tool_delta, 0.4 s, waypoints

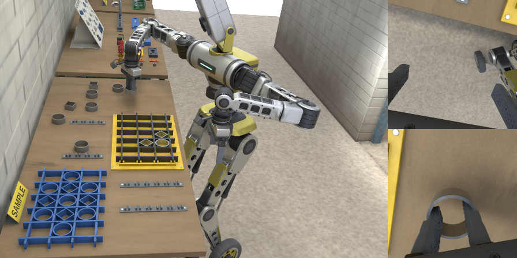R -216 885 1828, 0 100 0, -61 0 79, 28. L 160 823 1263, 0 100 0, -14 0 99, 110. Base. Camera 975, 5 51 86, 100 -10 0

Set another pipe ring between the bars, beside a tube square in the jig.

R527403499501500500503 L500500500500499500500
